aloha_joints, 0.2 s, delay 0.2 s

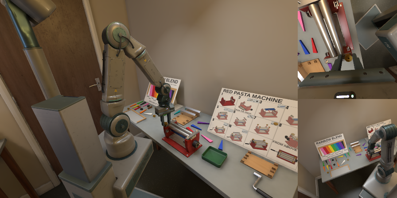R joints 22 9 -13 142 3 30 -86, 306 -168 904, -1 -1 -100, -76 65 0, 33. Torso joints 492. Base. Camera -367 -414 1371, 82 42 -38, 40 -91 -13
[0.383, 0.149, -0.220, 2.476, 0.044, 0.525, -1.507, 0.30, 0.492, 0.000, 0.000, 0.000]

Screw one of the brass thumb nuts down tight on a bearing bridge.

[0.529, 0.142, -0.066, 2.481, 0.001, 0.516, -2.467, 0.30, 0.492, 0.000, 0.000, 0.000]
